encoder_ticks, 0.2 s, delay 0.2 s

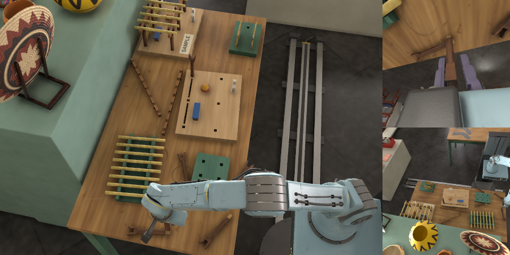R joints -28 47 -24 89 8 57 74, 619 125 111, 0 0 -100, -100 8 0, 25. Torso joints 507. Base. Camera 453 476 1294, 10 -52 -85, -98 -19 0
1734,2583,1773,3063,2140,2696,2891,25,507,0,0,2048

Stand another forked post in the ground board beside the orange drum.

1733,2583,1772,3063,2139,2698,2891,0,507,0,0,2048
